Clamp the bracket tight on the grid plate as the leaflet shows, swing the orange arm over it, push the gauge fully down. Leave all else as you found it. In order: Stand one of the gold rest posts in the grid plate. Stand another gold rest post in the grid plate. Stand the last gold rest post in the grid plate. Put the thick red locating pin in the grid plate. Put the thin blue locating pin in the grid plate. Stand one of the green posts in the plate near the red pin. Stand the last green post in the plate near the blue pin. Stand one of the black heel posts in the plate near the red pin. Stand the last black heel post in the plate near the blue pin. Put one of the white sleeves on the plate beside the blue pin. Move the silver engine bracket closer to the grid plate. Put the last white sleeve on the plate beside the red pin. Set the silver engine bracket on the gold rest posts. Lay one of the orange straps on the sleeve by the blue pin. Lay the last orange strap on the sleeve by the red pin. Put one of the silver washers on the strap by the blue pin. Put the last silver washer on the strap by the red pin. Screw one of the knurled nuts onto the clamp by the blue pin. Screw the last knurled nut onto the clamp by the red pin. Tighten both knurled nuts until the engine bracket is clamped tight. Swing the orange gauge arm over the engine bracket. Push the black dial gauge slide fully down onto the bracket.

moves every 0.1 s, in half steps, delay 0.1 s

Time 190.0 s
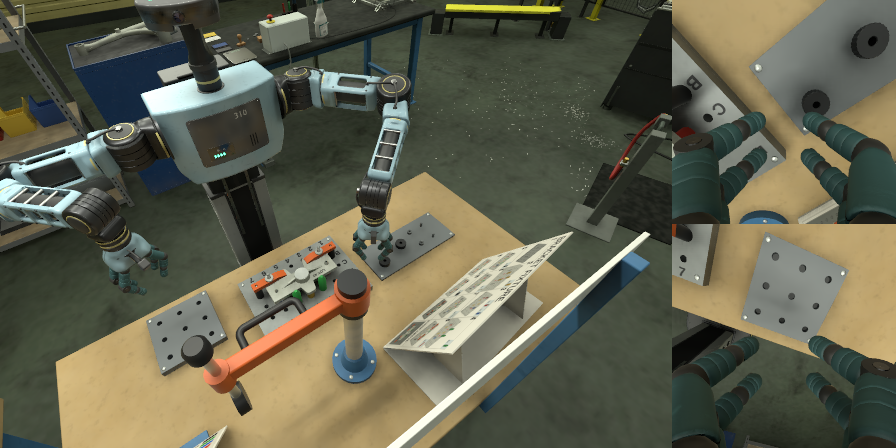C548 R378663362500600500442500419041t519472631i519528631m481528631r481472630e307615391 L515695399500600500599500490030t519523631i519477631m481477631r481523631e531617471

L533550509
L515544506
L504528503
hold
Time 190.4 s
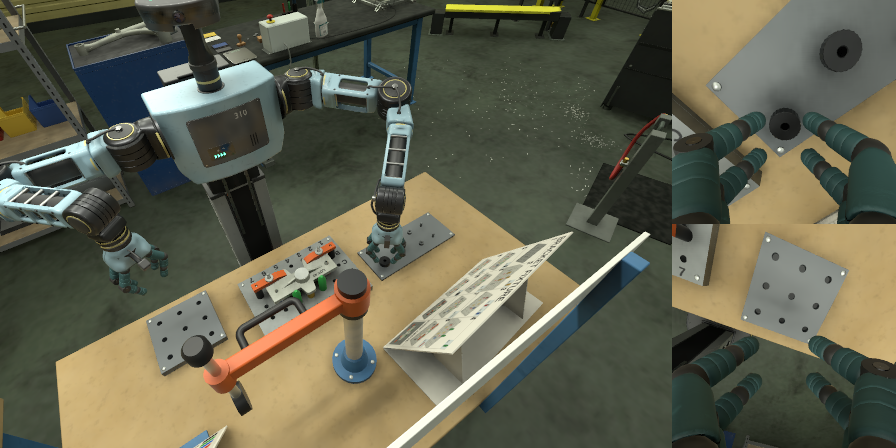C548 R378663362500600500442500419041t519472631i519528631m481528631r481472630e307615391 L522703401500600500599500487030t519523631i519477631m481477631r481523631e531620472

hold
hold
hold
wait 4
L500514502
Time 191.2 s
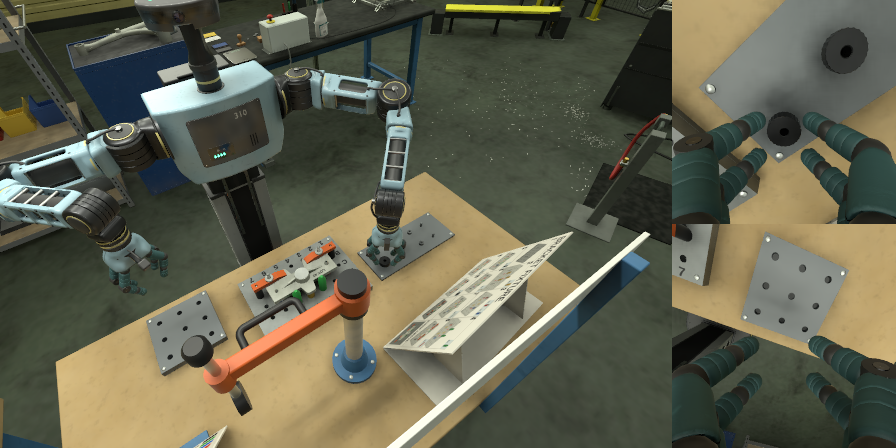C548 R378663362500600500442500419041t519472631i519528631m481528631r481472630e307615391 L522705401500600500599500487030t519523631i519477631m481477631r481523631e531621472

L500526502
L500530502
L500522502
L500512502
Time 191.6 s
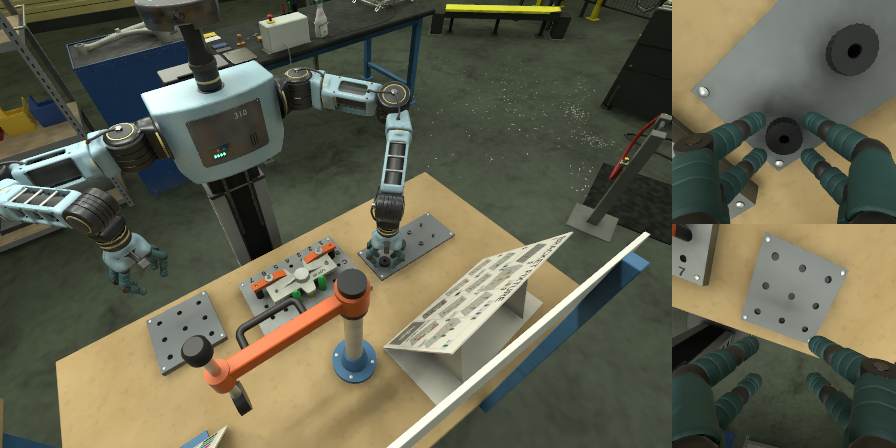C548 R378663362500600500442500419041t519472631i519528631m481528631r481472630e307615391 L522709401500600500599500487030t519523631i519477631m481477631r481523631e531622471

hold
hold
hold
Lt500493500i500505500m500507500r500493500
Lt500496499i500504499m500505499r500495499
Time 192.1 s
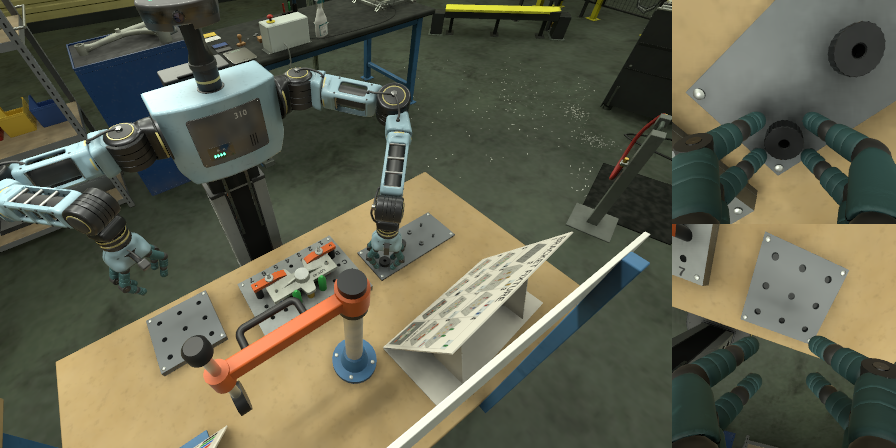C548 R378663362500600500442500419041t519472631i519528631m481528631r481472630e307615391 L522710401500600500599500487030t519523631i519477631m481477631r481523631e530623471

Lt500487496i500519494m500520493r500480493
Lt500495500i500504500m500505500r500494500
Li500502501m500503501
Lt500497499i500505498m500506498r500494498
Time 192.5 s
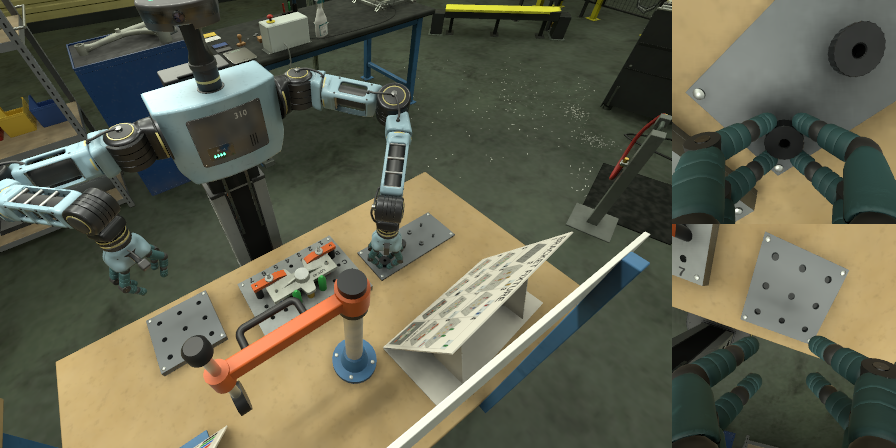C548 R378663362500600500442500419041t519472631i519528631m481528631r481472630e307615391 L522710401500600500599500487013t519514630i519485630m481486630r481514630e530623471

Lt500485492i500524488m500524487r500476487
Lt500476485i500537475m500537474r500463474
Lt500478487i500534477m500534476r500466476
Lt499478487i500535475m500530478
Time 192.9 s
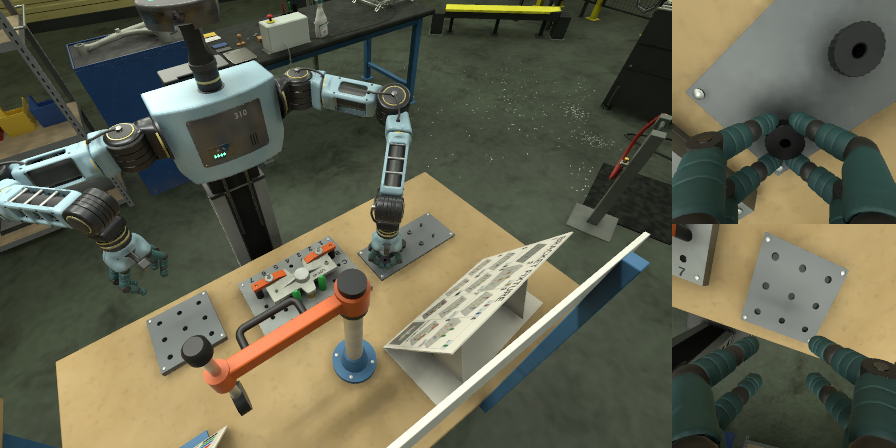C548 R378663362500600500442500419041t519472631i519528631m481528631r481472630e307615391 L522710401500600500599500487005t520510628i519489629m481493627r481508628e530623471

Lt498481489i500533477m500528480
Lr500470478
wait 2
L500494502
L498474502
L496446501e503472505
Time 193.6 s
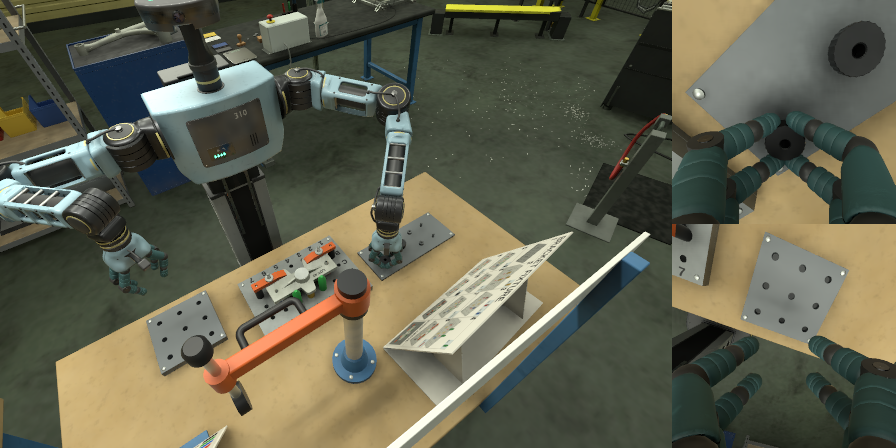C548 R378663362500600500442500419041t519472631i519528631m481528631r481472630e307615391 L522710401500600500599500487004t521509627i519489628m481494627r481508628e530623471

L486416500
L472394496t497482490i501533477m501527481r501470479
L449388491
L428396484
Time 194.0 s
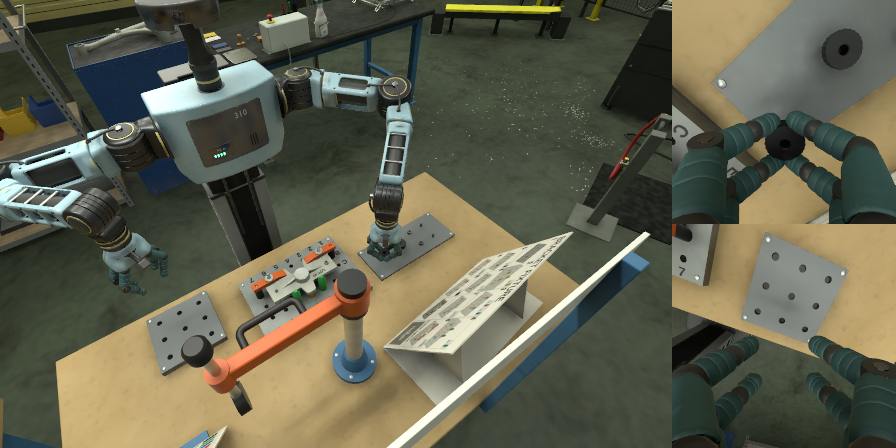C548 R378663362500600500442500419041t519472631i519528631m481528631r481472630e307615391 L520698401500600499599499487004t521509627i519489628m481494627r481508628e531617473

L402416478502492502500
L385438473502482502500
L373462470502474502500
L369480469500472500500i501533476m501527481r501470479e465486420
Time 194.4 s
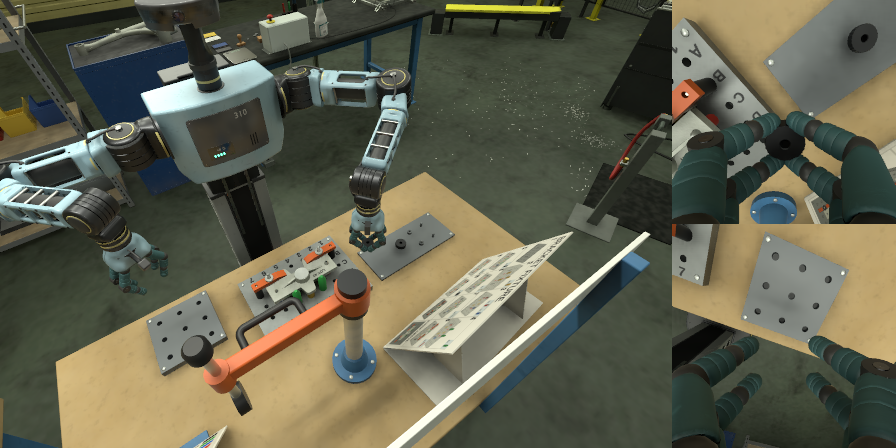C548 R378663363500600500442500419041t519472631i519528631m481528631r481472630e307615391 L506683397500600500600500491004t521509627i519489628m481494627r481508628e530612469

L365490471500474500500i501533476m501527481r501470479e459484419
L365494471500476502500i501533476m501527481r501470479
L365494471500478502500i501533476m502527481r501470479
L367496471500480502500i502533476m502527481r502470479
